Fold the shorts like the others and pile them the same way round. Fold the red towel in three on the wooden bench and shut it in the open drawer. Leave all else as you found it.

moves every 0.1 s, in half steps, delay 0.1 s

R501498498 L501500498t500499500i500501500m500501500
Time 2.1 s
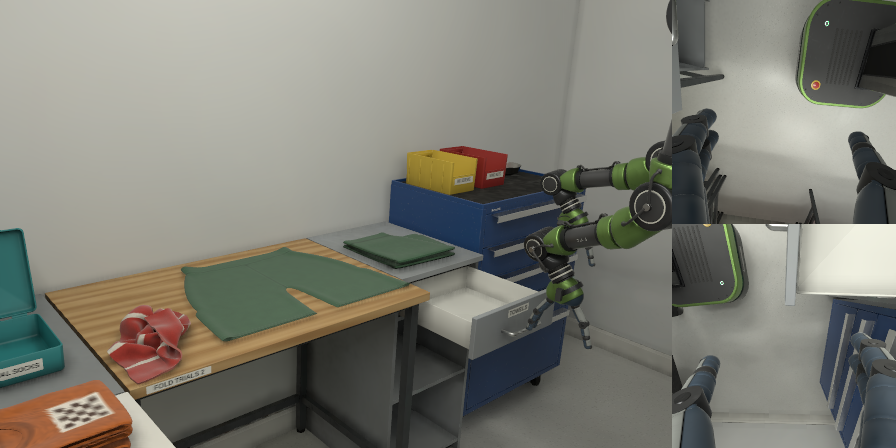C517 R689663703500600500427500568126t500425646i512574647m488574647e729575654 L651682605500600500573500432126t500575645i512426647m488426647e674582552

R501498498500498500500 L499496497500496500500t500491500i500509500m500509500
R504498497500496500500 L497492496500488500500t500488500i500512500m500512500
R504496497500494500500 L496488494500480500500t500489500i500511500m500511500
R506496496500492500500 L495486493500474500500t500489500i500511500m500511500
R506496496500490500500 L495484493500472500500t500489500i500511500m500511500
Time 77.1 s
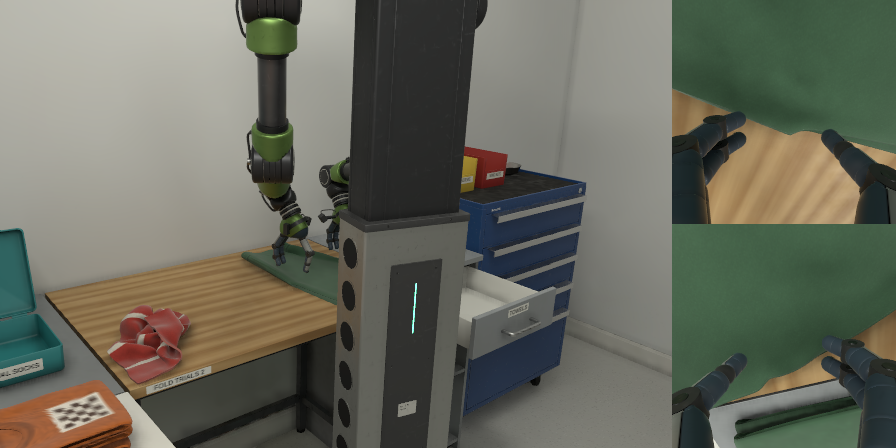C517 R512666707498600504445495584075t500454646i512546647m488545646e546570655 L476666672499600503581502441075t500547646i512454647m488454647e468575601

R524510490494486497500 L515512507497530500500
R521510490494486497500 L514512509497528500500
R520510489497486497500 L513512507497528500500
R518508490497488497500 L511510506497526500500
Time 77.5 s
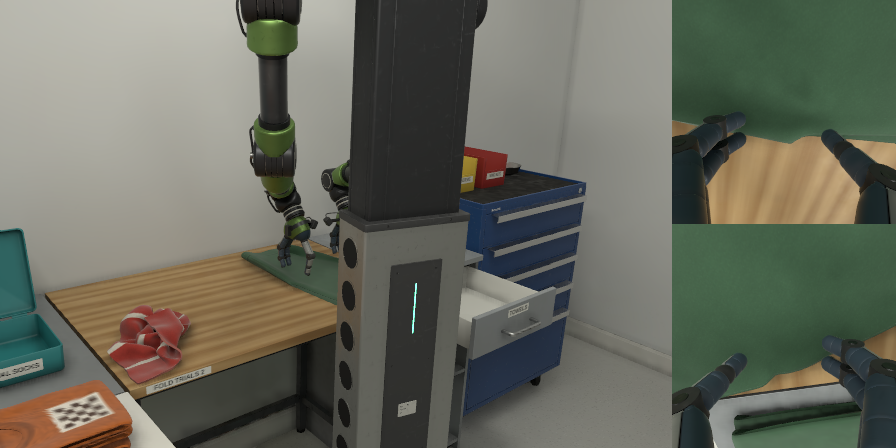C517 R515668706499600501439499579075t500454646i512546647m488545646e547570656 L478668673500600501570501428075t500547646i512454647m488454647e469573608

R514506492 L508506503
hold
L501500499500504500500
R500498497
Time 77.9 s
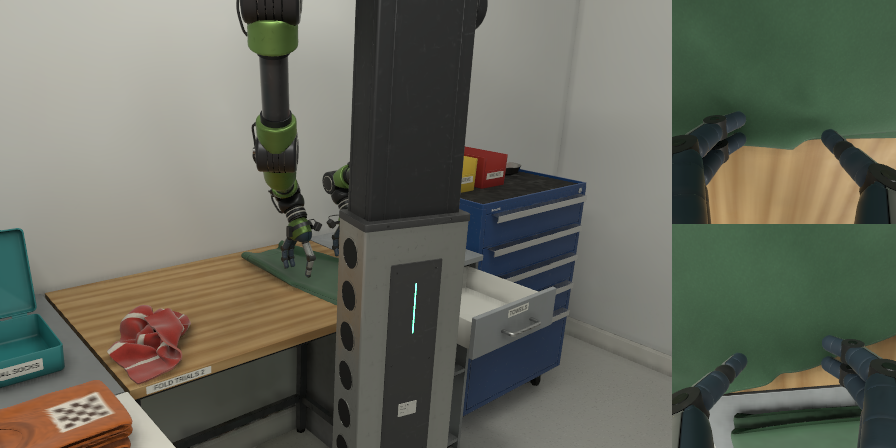C517 R517669705500600500436500577075t500454646i512546647m488545646e547570655 L479669674500600500564500423075t500547646i512454647m488454647e469571611

hold
hold
hold
R500504500 L501504499
R500510500 L499510499
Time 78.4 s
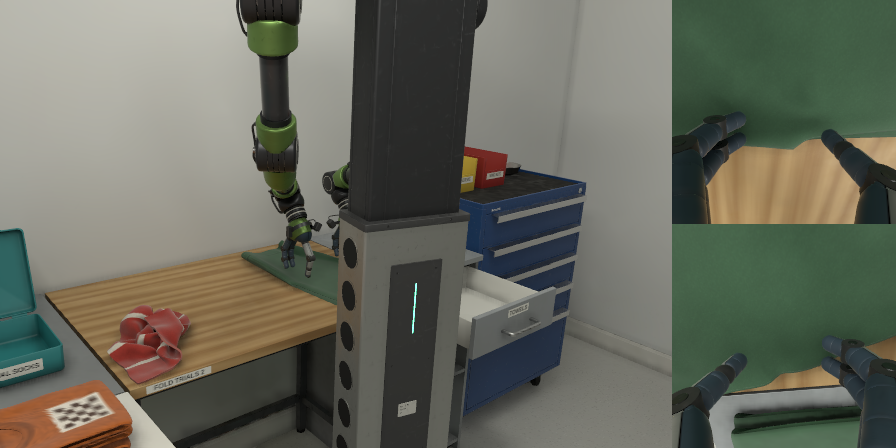C517 R517669705500600500436500577075t500454646i512546647m488545646e547570655 L479669674500600500564500423075t500547646i512454647m488454647e469571611

R499514501 L499514499
R499518501501500501500 L496518499
R497518503 L497520500503500500500
R497520500 L496520499
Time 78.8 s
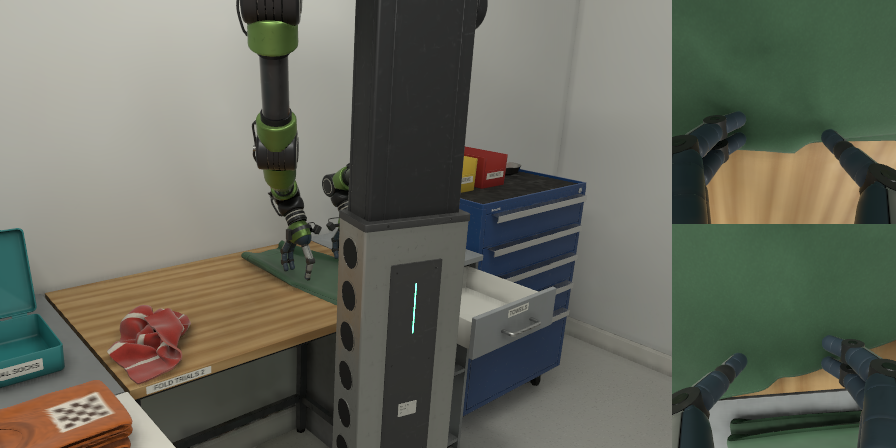C517 R516672706499600500436499577075t500454646i512546647m488545646e545569658 L478672674500600500564500423075t500547646i512454647m488454647e469570614

R499518499 L496518499
R499516499501500501500 L496516499501498501500
hold
hold
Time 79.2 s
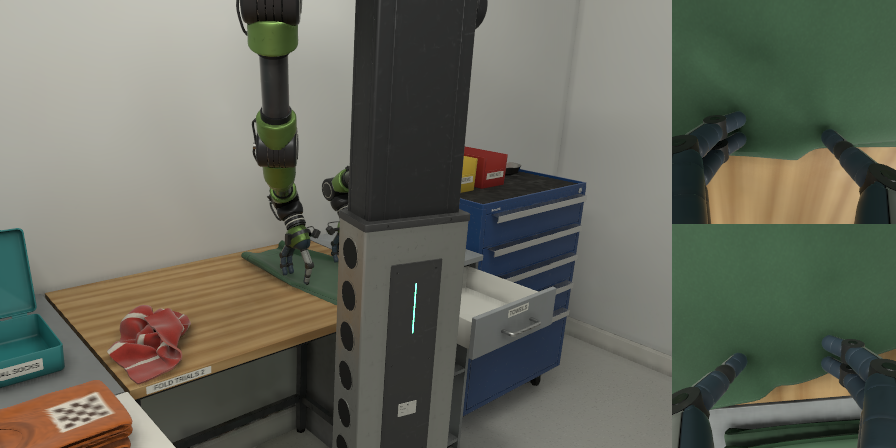C517 R516675706499600501436499577075t500454646i512546647m488545646e544567661 L478675674499600501564501423075t500547646i512454647m488454647e469569616

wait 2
L500500497
R500502497 L501502499
R500504497 L501504499
R500506500 L500506497
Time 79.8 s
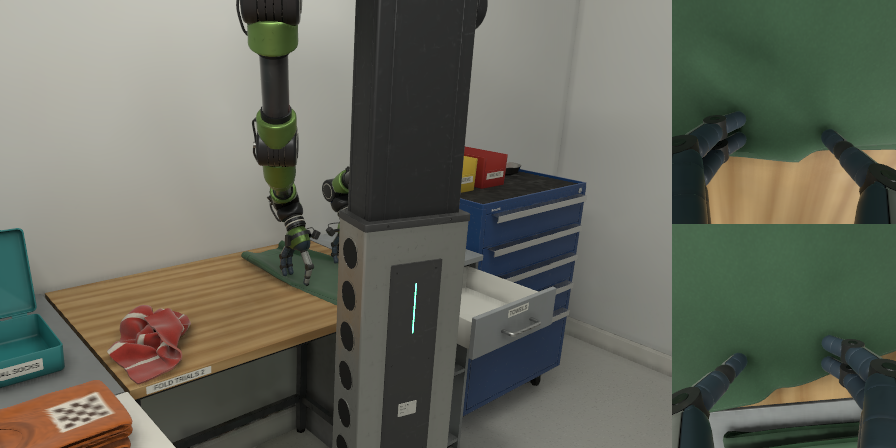C517 R516676706499600501436498577075t500454646i512546647m488545646e543567661 L478676674499600501564501423075t500547646i512454647m488454647e469569617

R500506500 L500506497
R501506499 L500506497
R500506497 L500506497
hold
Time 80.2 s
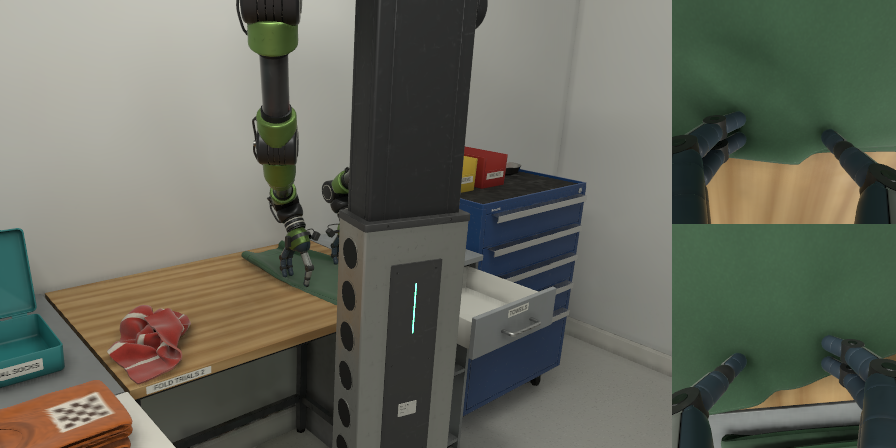C517 R516676706499600501436499577075t500453646i512545647m488545646e542565663 L478676674499600501564501423075t500547645i512454647m488454647e469568618

hold
Rt500501500
hold
Ri500501500
Rt500501500 Lt500499500
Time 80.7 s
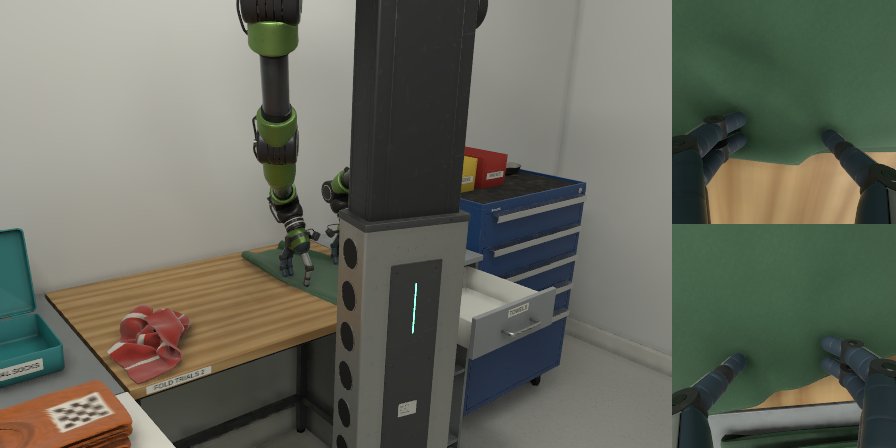C517 R516677706499600501436499577075t500453645i512545647m488545647e541564664 L478676674499600501564501423075t500547645i512454647m488454647e469568619

Rm500501501
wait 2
Rt500502500 Lm500501500
Rt500506500i500495500m500496500 Lt500494500i500505500m500505500
hold
Ri500495500m500495500 Li500505500m500505500
Rt500505500i500495500m500495500 Lt500495500i500505500m500505500
